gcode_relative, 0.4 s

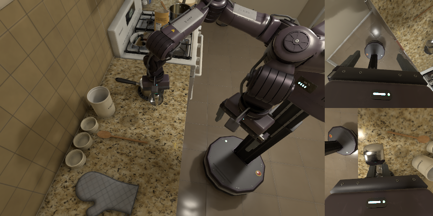R 554 -413 1190, 3 5 -100, 85 -52 0, 15. L 509 -63 1354, 0 0 -100, 0 -100 0, 110. Camera 819 1 1822, -33 -46 -83, -81 59 0

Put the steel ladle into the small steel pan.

T1 G91 G1 X-32.9 Y-91.2 Z-6.9 A-3.7 B2.3 C0.1 S11.4
T2 G91 G1 X0.1 Y0.5 Z0.0
